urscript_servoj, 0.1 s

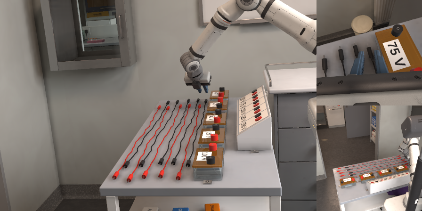R joints 19 49 89 -60 53 -57, 602 -354 67, -13 -69 -71, -98 18 1, 21. Torso joints 518. Camera 351 1624 516, 22 -94 -25, -97 -21 -9
servoj([0.3360, 0.8532, 1.5454, -1.0475, 0.9333, -0.9897])
rq_move(206)
set_torso([0.518])

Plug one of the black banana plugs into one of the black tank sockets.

servoj([0.3368, 0.8668, 1.5493, -1.0596, 0.9205, -0.9703])
